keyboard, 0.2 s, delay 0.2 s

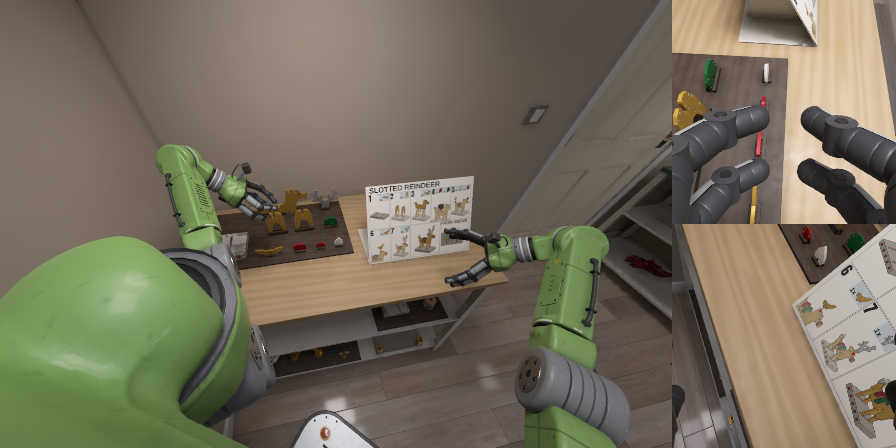R 330 542 409, -70 62 34, 19 -30 94, 126, tips 18 -74 147, 18 74 147, -18 74 147, -18 -74 147. L -204 479 548, 69 71 15, 21 0 -98, 18, tips 18 17 146, 18 -17 146, -18 -17 146, -18 17 146. Base. Head 33 45. Camera 768, 0 71 71, 100 0 0

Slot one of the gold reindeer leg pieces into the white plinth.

B -16 34 -4.9
